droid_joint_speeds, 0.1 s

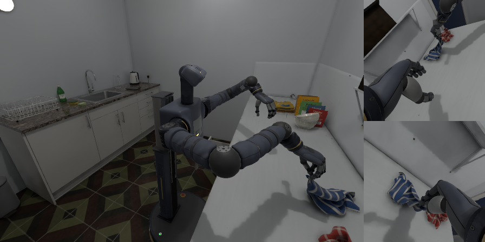R joints 102 33 -93 96 55 -71 70, 651 -106 1052, 20 0 -98, 98 0 20, 0, tips 12 49 122, 21 46 124, 2 56 128, -12 47 122, -28 49 110. L joints 101 71 -65 124 96 -73 23, 451 216 1152, 14 -10 -98, -81 56 -17, 60, tips 15 -9 124, 21 -84 125, 4 -85 125, -12 -85 122, -28 -87 110. Torso joints 650. Base. Camera 417 -806 1525, -41 82 -41, 90 44 -1

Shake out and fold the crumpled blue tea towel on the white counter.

[0.18, 0.04, 0.05, 0.24, -0.14, -0.16, 0.12, 1.00, 0.000, 0.000, 0.000, 0.000, 0.000, 0.000, 0.000, 0.000, 0.000, 0.000, 0.000, 0.000, 0.000, 0.000, 0.000, 0.00, 0.01, 0.00, 0.00, 0.01, 0.00, 0.00, 0.38, 0.000, 0.000, 0.000, 0.000, 0.000, 0.000, 0.000, 0.000, 0.000, 0.000, 0.000, 0.000, 0.000, 0.000, 0.000, -0.001, 0.000, 0.000, 0.00]
